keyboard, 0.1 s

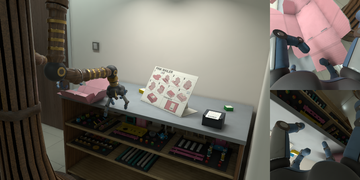R -94 592 1575, 17 92 34, -80 -7 60, 98, tips 0 -60 179, 140 0 160, 0 57 188, -35 0 132. L -515 573 1898, 61 67 -42, -45 -14 -88, 195, tips 0 141 158, 34 0 132, 0 -140 161, -34 0 132. Base. Camera 1447, 1 29 96, 100 -4 0

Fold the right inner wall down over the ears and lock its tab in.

R> x8 middle 0 -2 0 L> d12 f1 s9
